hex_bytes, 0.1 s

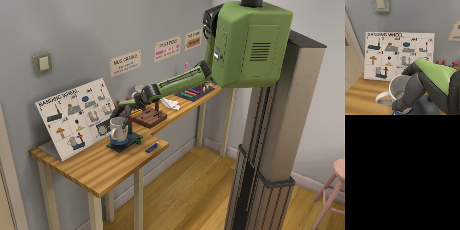R -215 748 1304, -39 85 -36, -70 -1 72, 78, tips 15 2 124, 21 96 127, 4 94 126, -13 91 121. Base. Camera 892, 2 47 88, 100 -5 0

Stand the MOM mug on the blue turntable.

80080080080080080026680B7EC7FF8008008007F581C7FF80081E800800800800
